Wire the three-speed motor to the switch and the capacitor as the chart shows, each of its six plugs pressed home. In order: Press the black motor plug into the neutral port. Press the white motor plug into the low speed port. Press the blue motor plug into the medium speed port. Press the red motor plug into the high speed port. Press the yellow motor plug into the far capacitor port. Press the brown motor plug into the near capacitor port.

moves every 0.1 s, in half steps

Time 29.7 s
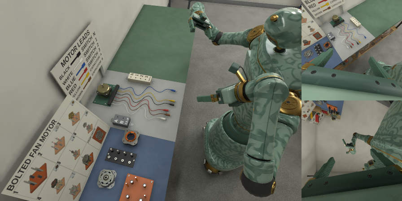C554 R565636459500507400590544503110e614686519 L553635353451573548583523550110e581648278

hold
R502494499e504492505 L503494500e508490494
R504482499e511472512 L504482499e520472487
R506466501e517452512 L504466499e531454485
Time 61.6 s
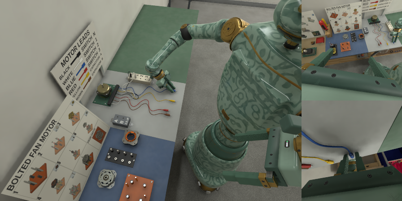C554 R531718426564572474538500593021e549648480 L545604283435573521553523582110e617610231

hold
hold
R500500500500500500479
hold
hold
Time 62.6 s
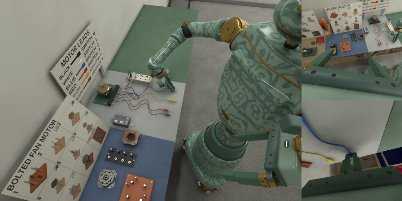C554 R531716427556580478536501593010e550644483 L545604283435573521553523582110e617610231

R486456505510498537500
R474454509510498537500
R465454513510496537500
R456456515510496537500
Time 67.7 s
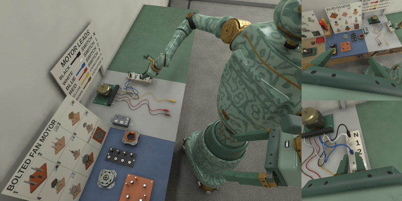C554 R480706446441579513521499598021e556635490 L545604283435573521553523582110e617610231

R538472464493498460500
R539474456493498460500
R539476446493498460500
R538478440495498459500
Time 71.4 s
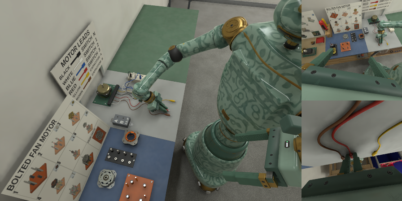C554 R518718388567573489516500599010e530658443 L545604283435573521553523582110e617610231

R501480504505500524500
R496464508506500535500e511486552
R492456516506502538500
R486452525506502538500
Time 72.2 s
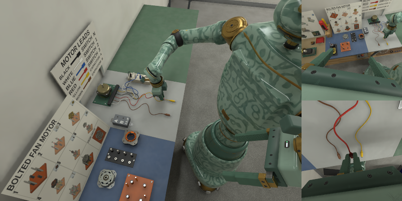C554 R511701400520598497518499598010e534647464 L545604283435573521553523582110e617610231

R462468563509500538500
R460474567509500538500
R460478570507500537500
R458482571506500538500
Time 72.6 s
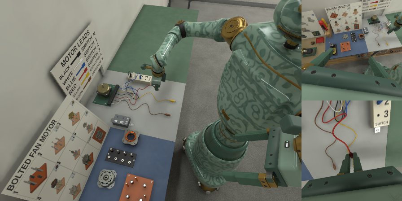C554 R502696415493600503519499598010e540641476 L545604283435573521553523582110e618610231

R458484571507502540500
R460488570507502540500
R461494569509500538500
R463500567509500538500
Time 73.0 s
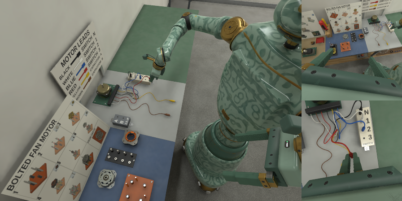C554 R493694430465593508520499598010e548634486 L545604283435573521553523582110e618610231

R466502562507502540500
R469506558507502540500
R474508552507500540500
R478512544507500540500
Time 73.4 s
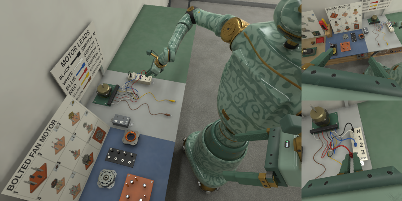C554 R487696441440579514521499598010e556629492 L545604283435573521553523582110e618610231

R483514535507500540500
R491514524505502531500
R497506512502502516500
R500502503
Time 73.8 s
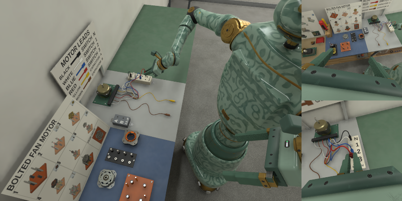C554 R485698446427567516522500598010e558629493 L545604283435573521553523582110e617610231

R502500499500500500500
hold
hold
R500518500
R500536500
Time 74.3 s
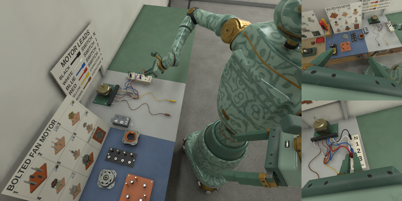C554 R485700445428567516522500598010e558630493 L545604283435573521553523582110e617610231

R500540500
R501532502
R503528500
R503526500
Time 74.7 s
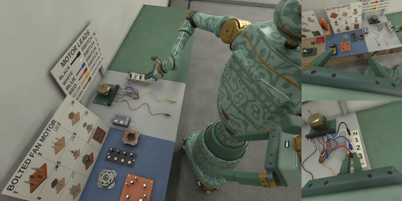C554 R485707445427567516522500598010e558635491 L545604283435573521553523582110e617610231

R502526499
R502530499
R503528500
hold
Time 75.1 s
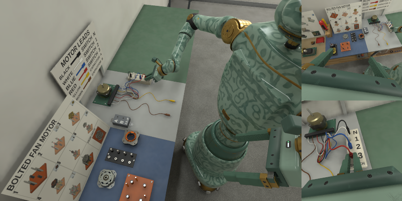C554 R485709445426565517522500598010e558638490 L545604283435573521553523582110e618610231

hold
R503508500
R503498500
R502496499
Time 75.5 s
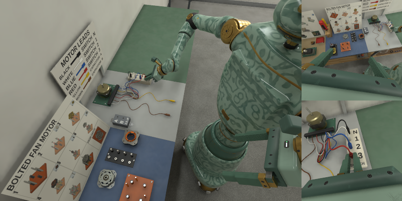C554 R485709446427567516522500598010e558637490 L544604283435573521553523582110e618610231

hold
hold
hold
R503498500500500500511
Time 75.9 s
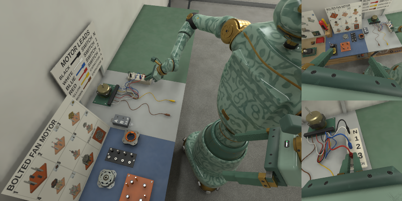C554 R485709446428567516522500598010e558637490 L545604283435573521553523582110e617610231

hold
R503500500
R502502499499500498500
R509496498496500485500
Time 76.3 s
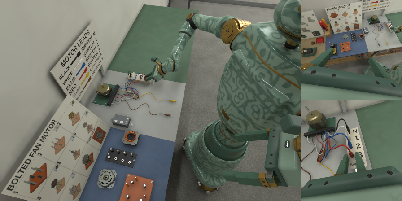C554 R485710445429568516522500598021e558637490 L545604283435573521553523582110e617610231

R516486495493502470500
R523478491490502463500
R531476485489502461500
R535476479489502461500
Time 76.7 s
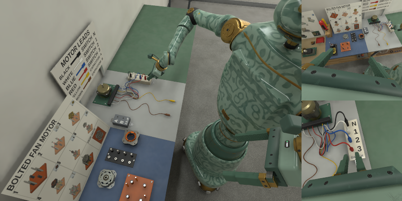C554 R491705443449585511523501597021e557631492 L545604283435573521553523582110e617610231

R538476474491502462500
R539478466491502462500
R540480460489502461500
R541484457489502461500
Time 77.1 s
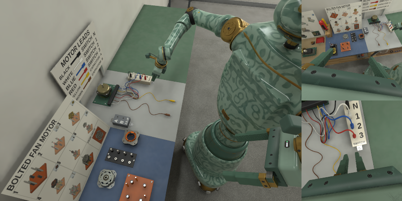C554 R499701436474596505525502597021e554629491 L545604283435573521553523582110e617610231

R543488453491502462500
R542492449491502462500
R539496446489502461500
R538502444489502461500
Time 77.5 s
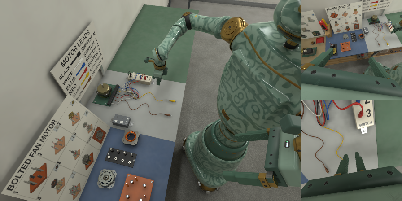C554 R508699425501600497527502596021e549634486 L545604283435573521553523582110e617610231

R538506447491502462500
R536510451491502462500
R534514452490502463500
R532520456490502463500
